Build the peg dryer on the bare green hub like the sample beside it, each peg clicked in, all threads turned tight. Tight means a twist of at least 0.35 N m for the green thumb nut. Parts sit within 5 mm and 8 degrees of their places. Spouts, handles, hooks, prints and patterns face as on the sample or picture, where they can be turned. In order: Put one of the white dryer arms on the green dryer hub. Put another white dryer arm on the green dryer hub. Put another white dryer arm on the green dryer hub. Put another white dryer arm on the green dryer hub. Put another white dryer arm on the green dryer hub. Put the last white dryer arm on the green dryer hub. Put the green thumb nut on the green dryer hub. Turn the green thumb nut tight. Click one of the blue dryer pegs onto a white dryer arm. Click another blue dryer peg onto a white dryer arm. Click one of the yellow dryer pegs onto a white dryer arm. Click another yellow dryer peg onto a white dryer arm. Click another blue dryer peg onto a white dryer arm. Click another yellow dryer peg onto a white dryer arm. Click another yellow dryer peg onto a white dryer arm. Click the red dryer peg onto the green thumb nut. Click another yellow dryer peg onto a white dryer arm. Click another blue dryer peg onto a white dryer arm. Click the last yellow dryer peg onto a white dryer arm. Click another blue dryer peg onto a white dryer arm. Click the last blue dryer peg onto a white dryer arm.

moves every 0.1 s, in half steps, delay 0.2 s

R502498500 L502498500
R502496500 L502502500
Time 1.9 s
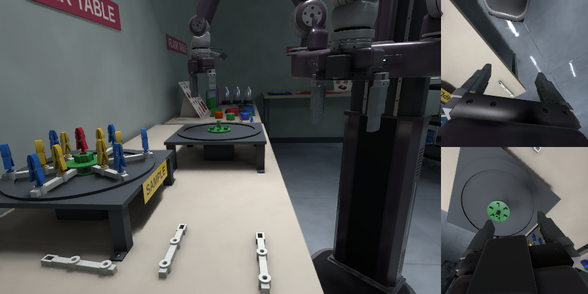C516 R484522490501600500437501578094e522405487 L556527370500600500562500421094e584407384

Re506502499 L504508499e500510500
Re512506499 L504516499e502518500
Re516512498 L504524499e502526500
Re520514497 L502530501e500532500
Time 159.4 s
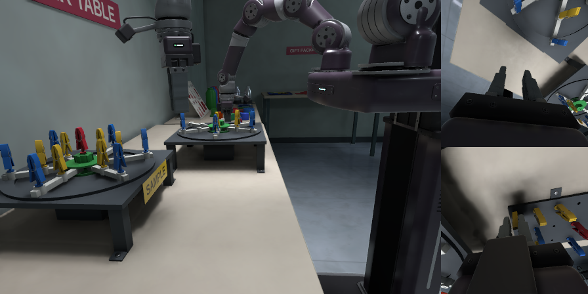C516 R508564543500600499509501600011e538447520 L479519382500600500472500596037e540429382

hold
R501490496
R501478494500504500500
R497458486500510500500
R494440473498516500500
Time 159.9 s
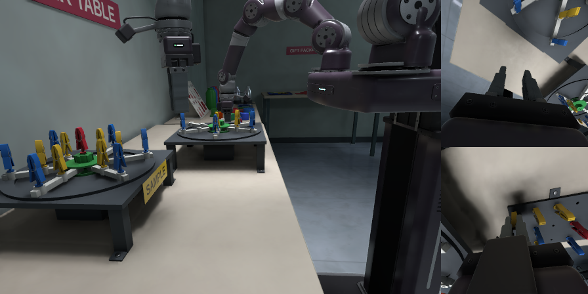C516 R508563543500600500510500600011e538446519 L479519382500600500472500596037e540429382

R486428456498524500500
R481422443498532500500
R476418434500536498500
R475418428498538499500
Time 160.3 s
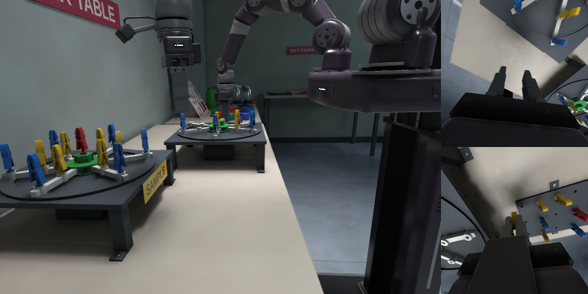C516 R505549535500600500526501597011e540435511 L479519382501600500472500596037e540429382

R472428422498538500500
R470442417498538500500
R466460405498538500500
R462478400498538500500
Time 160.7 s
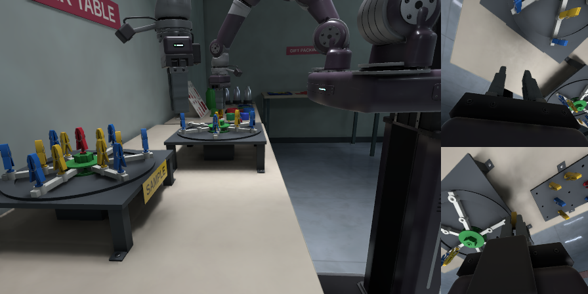C516 R499534519500600500551500586011e542425499 L479519382501600500472500596037e540429382

R461488394498538500500
R461492394498538500500
R461492394498538500500
R461494394496538501500
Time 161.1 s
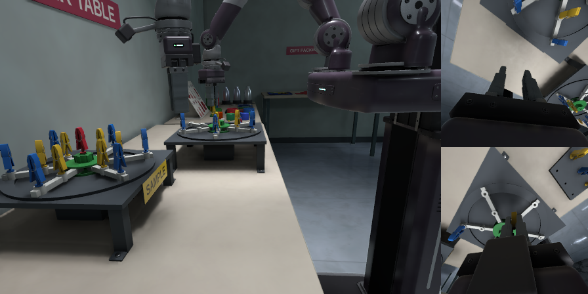C516 R490531498500600500573500569011e539424488 L479519382500600500472500596037e540429383

R463496402497534503500
R469502413499530502500
R477506438499522502500
R487510464498514500500
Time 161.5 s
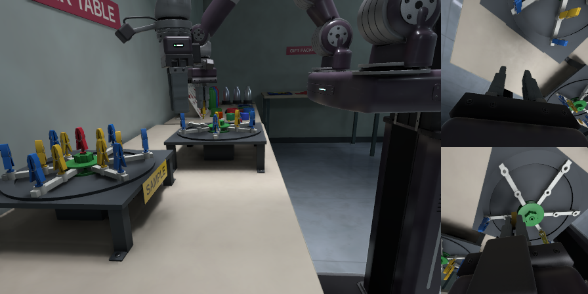C516 R483531478500600500587500549011e535426477 L479519382500600500472500596037e540429382

R494508485
R499506496
hold
hold
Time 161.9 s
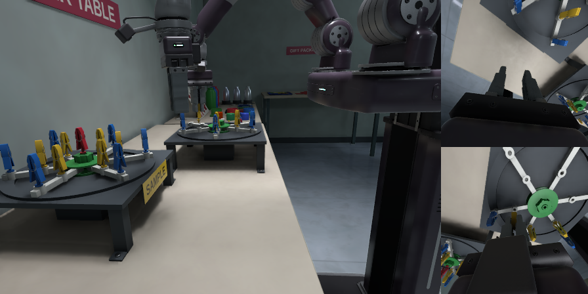C516 R480532473500600499590501543011e533428475 L479519382500600500472500596037e540429382

hold
hold
hold
R502498501
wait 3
R502506501
R502514501500498500500
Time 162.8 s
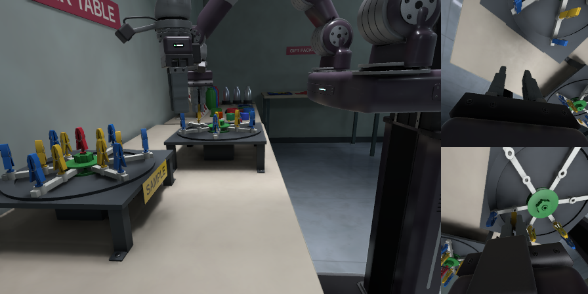C516 R481533473500600499590501543011e533428475 L479519382500600500472500596037e540429382

R502514500
R502508500
hold
hold
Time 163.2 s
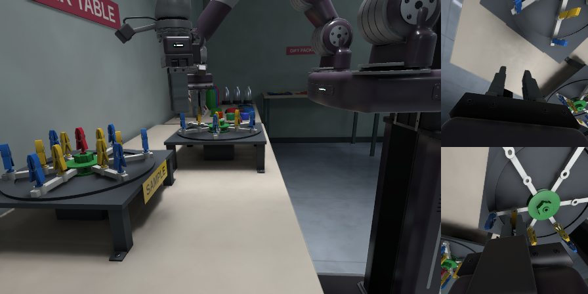C516 R481535473500600499590500544011e532429475 L479519382500600500472500596037e540429382

hold
R502500500
R502502500
R504508499
R504514499
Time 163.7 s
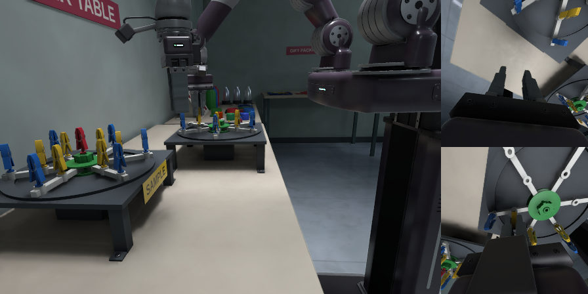C516 R481536473500600499590500544011e532430475 L479519382500600500472500596037e540429382

R502522500
R502528500
R504536499
R504536499
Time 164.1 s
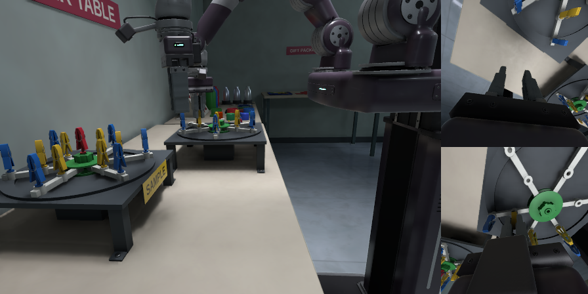C516 R481539473499600500590501544011e531432475 L480519382500600500472500596037e540429382

R504538501
R502540501
hold
hold
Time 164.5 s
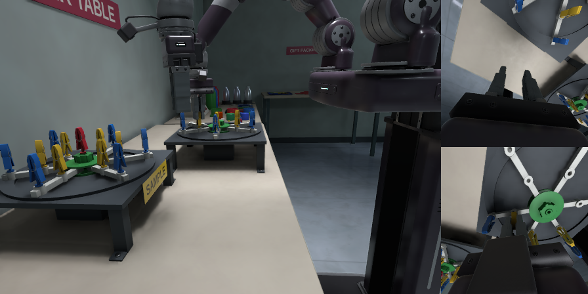C516 R481539473499600500590501544011e530432475 L480519382500600500472500596037e540429383

R504520501
R504502501
R504496501
R504492499
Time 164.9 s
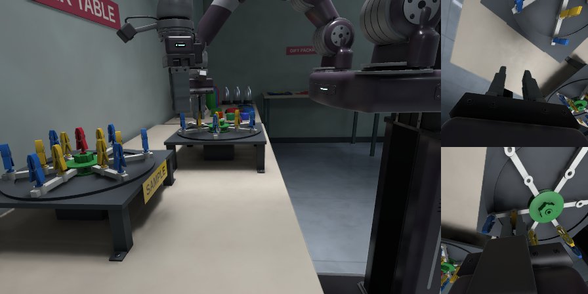C516 R481539473499600500590501544011e531432475 L479519382500600500472500596037e540429382

hold
hold
hold
hold
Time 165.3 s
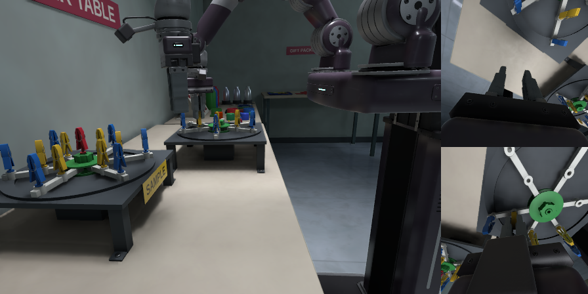C516 R481538473500600499590501544011e531431475 L479519382500600500472500596037e540429382

R502498501500500500523
hold
hold
R502498500
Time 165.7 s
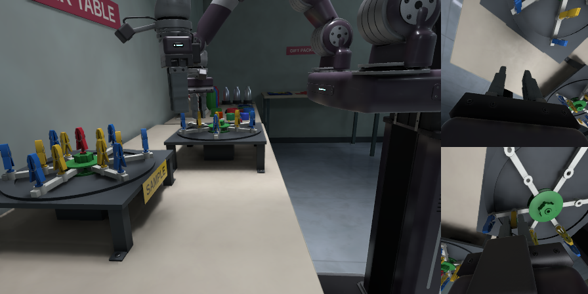C516 R481538473500600499590501544034e531431475 L479519382500600500472500596037e540429382

R500496500
R500486500
R502472501
R505452505500496500500
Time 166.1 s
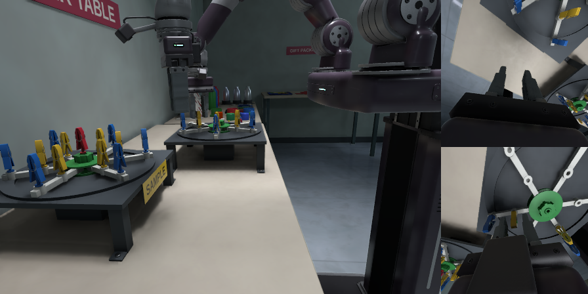C516 R481537473500600499590500544034e532430475 L479519382500600500472500596037e540429382

R507444511500490500500
R511458528500484500500
R518486549500482500500
R524510575500478500500
